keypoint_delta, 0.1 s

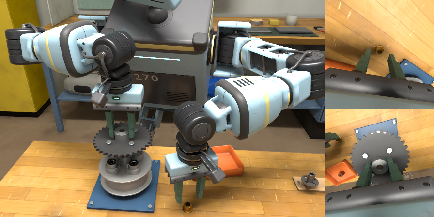R -102 386 563, 0 100 0, -100 0 7, 38. L 62 510 474, 0 100 1, -96 0 -29, 42. Base. Camera 1344, 0 49 87, 100 0 0

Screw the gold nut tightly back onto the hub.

R500505501490500501510500499 L499515502506500502494500498 B500500500
